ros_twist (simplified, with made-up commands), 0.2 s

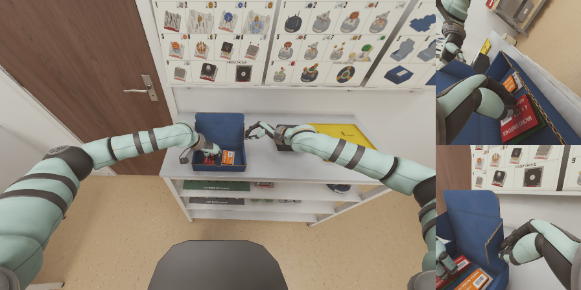R 529 -121 123, 4 75 -66, 98 10 18, 2, tips 12 32 105, 17 47 106, 3 47 105. L 483 20 35, 18 0 -98, -7 100 -2, 2, tips 13 -31 105, 18 -45 105, 4 -47 106. Base. Head 0 45. Camera 116 -2 549, 65 0 -76, 0 -100 0

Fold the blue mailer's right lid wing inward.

right_twist: {linear: {x: -0.007, y: 0.054, z: 0.007}, angular: {x: -0.21, y: -0.58, z: -0.19}}
right_gripper: {position: 0.003}
right_thumb: {thumb_x: 0.003, thumb_y: 0.007, thumb_z: -0.002}
right_index: {index_x: 0.000, index_y: 0.000, index_z: 0.000}
right_middle: {middle_x: 0.000, middle_y: 0.000, middle_z: 0.000}
left_twist: {linear: {x: 0.000, y: 0.000, z: 0.000}, angular: {x: 0.00, y: 0.00, z: 0.00}}
left_gripper: {position: 0.003}
left_thumb: {thumb_x: 0.005, thumb_y: -0.006, thumb_z: 0.001}
left_index: {index_x: 0.000, index_y: 0.000, index_z: 0.000}
left_middle: {middle_x: 0.000, middle_y: 0.000, middle_z: 0.000}
cmd_vel: {linear: {x: 0.000, y: 0.000}, angular: {z: 0.00}}
head: {pan: 0.00, tilt: 0.00}
